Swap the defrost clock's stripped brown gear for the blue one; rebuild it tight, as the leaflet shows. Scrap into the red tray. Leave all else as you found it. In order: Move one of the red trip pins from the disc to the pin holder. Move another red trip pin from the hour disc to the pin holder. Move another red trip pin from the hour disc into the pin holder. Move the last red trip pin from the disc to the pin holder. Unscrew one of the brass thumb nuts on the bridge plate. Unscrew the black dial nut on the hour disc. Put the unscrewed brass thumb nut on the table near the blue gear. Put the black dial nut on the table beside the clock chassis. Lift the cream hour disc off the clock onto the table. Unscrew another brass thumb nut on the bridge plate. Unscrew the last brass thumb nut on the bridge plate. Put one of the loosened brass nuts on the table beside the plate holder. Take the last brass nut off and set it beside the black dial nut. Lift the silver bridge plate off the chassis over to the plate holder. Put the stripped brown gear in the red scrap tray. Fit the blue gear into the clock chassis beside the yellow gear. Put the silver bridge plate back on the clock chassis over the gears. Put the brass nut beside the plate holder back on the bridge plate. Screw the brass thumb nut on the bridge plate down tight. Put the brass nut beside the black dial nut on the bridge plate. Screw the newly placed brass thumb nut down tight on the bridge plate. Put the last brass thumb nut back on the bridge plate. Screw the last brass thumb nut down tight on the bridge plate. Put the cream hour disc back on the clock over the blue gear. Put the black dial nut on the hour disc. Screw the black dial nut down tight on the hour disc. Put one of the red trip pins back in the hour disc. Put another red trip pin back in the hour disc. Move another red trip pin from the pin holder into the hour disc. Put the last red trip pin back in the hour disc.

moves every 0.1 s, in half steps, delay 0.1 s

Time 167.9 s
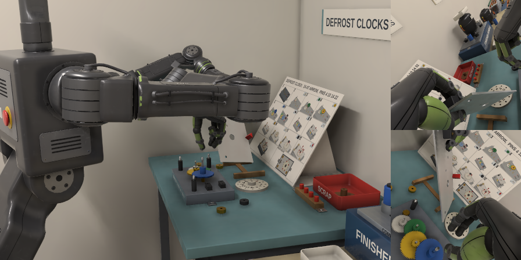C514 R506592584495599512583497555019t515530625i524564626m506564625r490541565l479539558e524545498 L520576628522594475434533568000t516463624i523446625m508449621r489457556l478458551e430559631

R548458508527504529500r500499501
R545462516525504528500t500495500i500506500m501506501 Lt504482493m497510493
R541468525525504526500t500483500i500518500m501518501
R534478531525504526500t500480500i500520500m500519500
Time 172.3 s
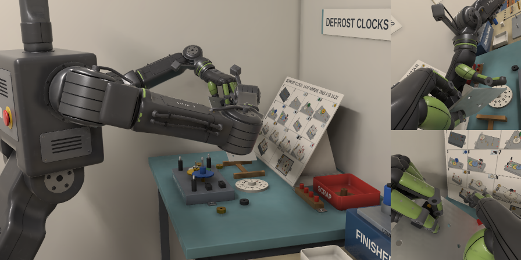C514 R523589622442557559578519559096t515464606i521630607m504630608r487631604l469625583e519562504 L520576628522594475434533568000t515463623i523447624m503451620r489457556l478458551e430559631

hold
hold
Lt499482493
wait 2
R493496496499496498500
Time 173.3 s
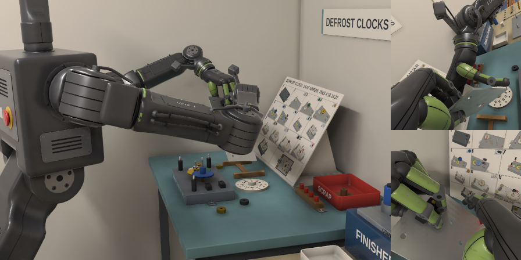C514 R522589622441558556576518562096t515467610i521626611m504626612r487627608l470622588e519562503 L520576628522594475434533568000t514463623i523447624m503451620r489457556l478458551e430559631

R499496498t500503502i500493505m500495504r500496504l501495505
Rt500503502i500494504m500495504r500496504l500499500
Rt500503502i500494504m500495504r500494504l500502499
Rt500503502i500497502m500495503r500494504
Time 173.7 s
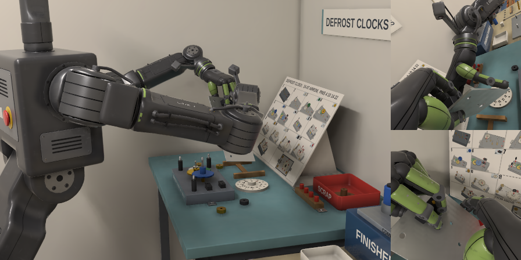C514 R522589622441558556576518562096t515471613i521618616m504620617r488622613l471618591e519562504 L520576628522594475434533568000t514463623i523447624m503451620r489457556l478458551e430559631

Rt500503502i501500500m500495504r500494504l500503498
Ri500500499m500495503r500495503
Rt500503502m500497501r500495503
Rt500504503m500500499r500499500 Lt498482493i499506498
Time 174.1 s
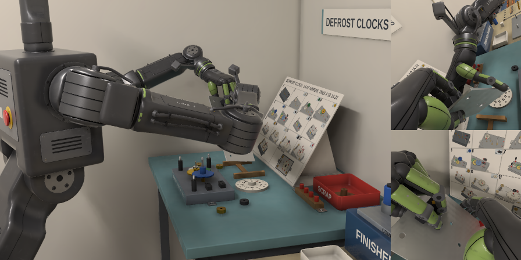C514 R522589622441558556576518562096t515475615i521618616m504615621r487615617l471620589e519562504 L520576628522594475434533568000t514463623i523447624m502451620r489457556l478458551e430559631

Rt500504503i500501500
Rt500504502i501500500m500498501r500499500l500499501
Rt500508503i500496502m500494502
Rt501514504i500491503m500492502r500497501l500498502
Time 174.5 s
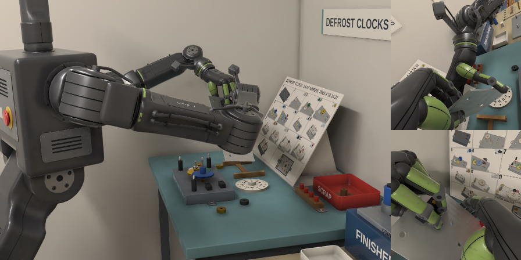C514 R522589622441558556576518562096t515478618i521618616m504615620r487615617l471619591e519562504 L520576628522594475434533568000t514463623i523447624m502451620r489457556l478458551e430559631

Rt500516505i499491504m500492502r500496502
Rt500516505i500491504m500492502l500498501
hold
Rt499515505r501495502l500499501
Rt498515505
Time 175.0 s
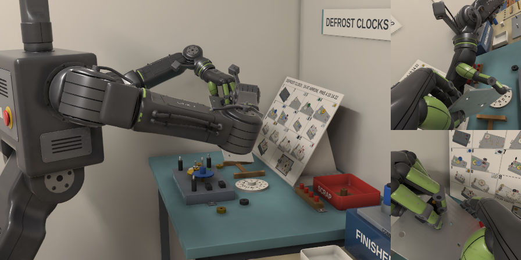C514 R522589622441558556576518562096t516480618i521616618m504613621r487613618l471616593e519562504 L520576628521594475434533568000t514463623i523447624m502451620r489457556l478458551e430559631

Lt498486495i499505498
L499498498t499495499i500502500m501502499
Lt500501500i500499500m500499500
Lt500503500i500497500m499497501
Lt500504500i500496500m498495501
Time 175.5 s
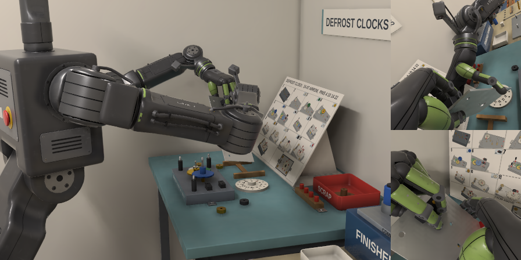C514 R522589622441558556576518562096t515479618i521616618m504613621r487613618l471616593e519562504 L520576628522594475434533568001t514465624i523446625m503451620r489457556l478458551e430559631

L497498497500498500500i500496500
Li500495500m500495501r500501502l500501501
Li500496500m501496502r500502503l500501503
Lt501501500i500496501m502495503r501503504
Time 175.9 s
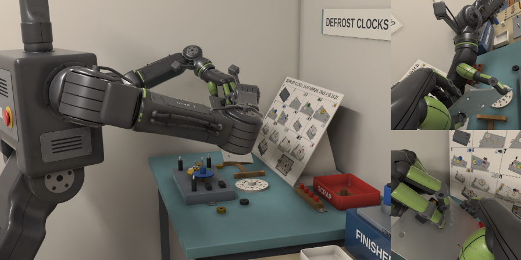C514 R522589622441558556576518562096t515479618i521615618m504613621r487613618l471616593e519562504 L520576628522594475434533567010t514468624i523442625m501446621r490457556l478458551e430559631

Lm503495503r500501506l501502505
Rt499514505i500493503m501493502r500495502 Li500498500m502495502l501501504
Lm502496501r500501503
Lm502498500r500500502l500500502
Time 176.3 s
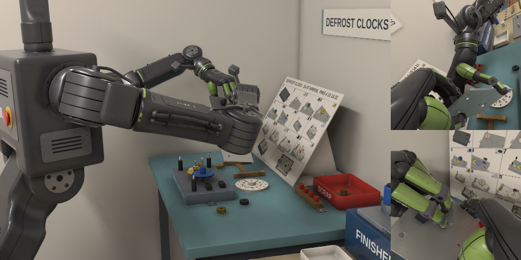C514 R522589622441558556576518562096t515479618i521615618m504613621r487613618l471616593e519562504 L520576628522594475434533567016t515469624i523438625m504439625r490460563l478460556e430559631

Lm502499500r500500502
L497496495l500500502
Ri500495502r501495502l500501499
Lr500500501l501500501
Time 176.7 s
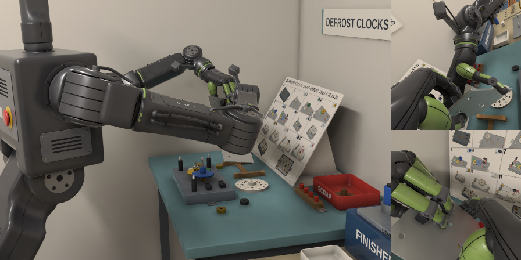C514 R522589622441558556576518562096t514478618i521615618m504612622r487612618l471616593e519562504 L520576628522594475434533567017t515469624i523437625m506437625r490460565l478460558e430559631

hold
Rr500494502
Lt500513500i500487500m500487500l500501500
Rt501515504l500498501 L499496498t500520500i500479500m500479500
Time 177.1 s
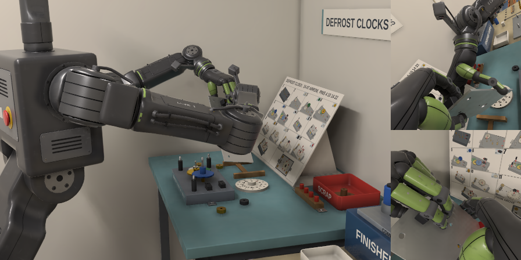C514 R522589622441558556576518562096t514478618i521615618m504612622r487612619l472616593e519562504 L520576628522594475434533567022t515472624i523435625m506435625r490460566l479461559e430559631

hold
L497496497t500510500
Ri500494502m501493501r501493502l500497502
Rt498514504m501492501l499496503
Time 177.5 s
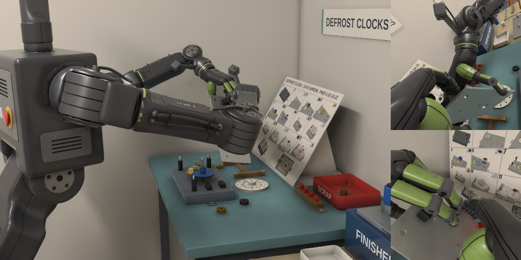C514 R522589622441558556576518562096t517480618i520616618m504612622r487612619l472613596e519562504 L520576628522594475434533567058t515489624i523417625m506417625r490460566l478461559e430559631

hold
Ri501493503l498500500
Rt497514504l497503498
Ri502492503l496504497 L498496499
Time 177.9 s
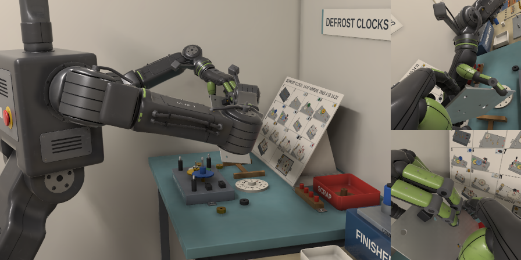C514 R522589622441558556576518562096t516480618i520616617m504613622r487612619l474609599e519562504 L520576628522594475434533567058t515490624i523416625m506416625r490460566l478461559e430559631

L498494501
L496492501
L496492499
Rt498513504m501490502r502492503l496504497 L496490501
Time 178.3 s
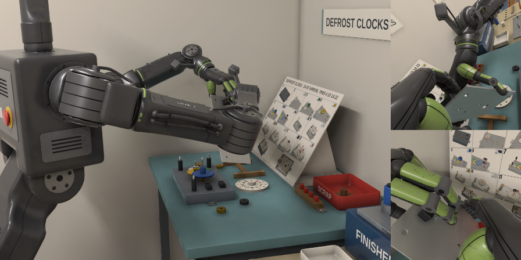C514 R522589622441558556576518562096t515480618i520616617m504613622r487613619l473609599e519562504 L520575628522594475434533567058t515490624i523416625m506416625r490460566l478461559e430558632

L498490501
L497490503
Rt498513504i502491504r502491503l495505497 L494486505
L493482508
